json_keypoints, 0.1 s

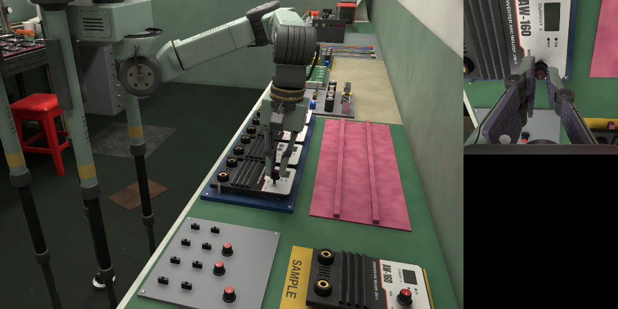R 640 -226 886, -7 0 -100, 100 -5 -7, 13. Base. Camera 735 -927 1264, -24 86 -45, 96 26 0
{"arm": {"points": [648.2, -226.3, 1005.4, 623.4, -225.0, 886.9, 655.8, -226.7, 884.6]}, "base": [0.0, 0.0, 0.000]}

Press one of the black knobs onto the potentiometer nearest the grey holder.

{"arm": {"points": [657.7, -226.0, 1002.6, 627.6, -224.4, 885.6, 655.3, -226.1, 881.9]}, "base": [0.1, 0.0, 0.000]}
